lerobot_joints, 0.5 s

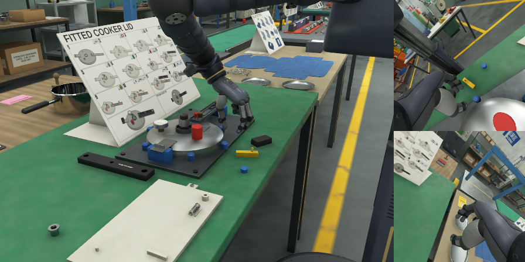R joints 87 102 -79 124 -100 62 -154, 419 -436 312, 0 0 -100, 100 0 0, 40, tips 15 19 124, 24 75 125, 6 74 125, -10 40 66, -21 39 60. L joints 82 44 -118 109 110 -73 -116, 316 195 73, 1 0 -100, 99 13 1, 29, tips 15 -25 124, 23 -69 125, 6 -69 125, -10 -41 66, -21 -39 59. Torso joints 815. Camera -139 1005 457, 53 -75 -39, -82 -58 -1
{"right_j1.pos": 86.5, "right_j2.pos": 101.8, "right_j3.pos": -78.8, "right_j4.pos": 124.3, "right_j5.pos": -100.5, "right_j6.pos": 61.9, "right_j7.pos": -154.0, "right_grip.pos": 42, "right_thumb_x.pos": 15.0, "right_thumb_y.pos": 19.2, "right_thumb_z.pos": 124.3, "right_index_x.pos": 24.0, "right_index_y.pos": 74.5, "right_index_z.pos": 125.5, "right_middle_x.pos": 5.8, "right_middle_y.pos": 74.2, "right_middle_z.pos": 125.2, "right_ring_x.pos": -9.6, "right_ring_y.pos": 40.0, "right_ring_z.pos": 65.9, "right_little_x.pos": -21.1, "right_little_y.pos": 38.8, "right_little_z.pos": 59.7, "left_j1.pos": 82.3, "left_j2.pos": 44.2, "left_j3.pos": -117.7, "left_j4.pos": 109.4, "left_j5.pos": 109.7, "left_j6.pos": -73.4, "left_j7.pos": -116.3, "left_grip.pos": 30, "left_thumb_x.pos": 14.8, "left_thumb_y.pos": -24.7, "left_thumb_z.pos": 124.3, "left_index_x.pos": 23.5, "left_index_y.pos": -68.7, "left_index_z.pos": 125.0, "left_middle_x.pos": 6.0, "left_middle_y.pos": -68.7, "left_middle_z.pos": 125.2, "left_ring_x.pos": -10.1, "left_ring_y.pos": -40.6, "left_ring_z.pos": 65.7, "left_little_x.pos": -21.2, "left_little_y.pos": -39.2, "left_little_z.pos": 59.4, "t1.pos": 815.1}

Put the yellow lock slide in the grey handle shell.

{"right_j1.pos": 86.5, "right_j2.pos": 101.9, "right_j3.pos": -78.8, "right_j4.pos": 124.4, "right_j5.pos": -100.5, "right_j6.pos": 61.9, "right_j7.pos": -154.0, "right_grip.pos": 42, "right_thumb_x.pos": 15.2, "right_thumb_y.pos": 18.8, "right_thumb_z.pos": 124.3, "right_index_x.pos": 24.0, "right_index_y.pos": 74.6, "right_index_z.pos": 125.5, "right_middle_x.pos": 5.8, "right_middle_y.pos": 74.2, "right_middle_z.pos": 125.1, "right_ring_x.pos": -9.7, "right_ring_y.pos": 40.0, "right_ring_z.pos": 65.4, "right_little_x.pos": -20.8, "right_little_y.pos": 38.8, "right_little_z.pos": 59.7, "left_j1.pos": 83.5, "left_j2.pos": 35.3, "left_j3.pos": -123.5, "left_j4.pos": 116.2, "left_j5.pos": 97.8, "left_j6.pos": -82.0, "left_j7.pos": -131.1, "left_grip.pos": 30, "left_thumb_x.pos": 15.0, "left_thumb_y.pos": -24.9, "left_thumb_z.pos": 124.3, "left_index_x.pos": 23.5, "left_index_y.pos": -68.2, "left_index_z.pos": 124.9, "left_middle_x.pos": 6.0, "left_middle_y.pos": -68.3, "left_middle_z.pos": 125.2, "left_ring_x.pos": -10.1, "left_ring_y.pos": -40.6, "left_ring_z.pos": 65.4, "left_little_x.pos": -20.9, "left_little_y.pos": -39.2, "left_little_z.pos": 59.6, "t1.pos": 815.1}
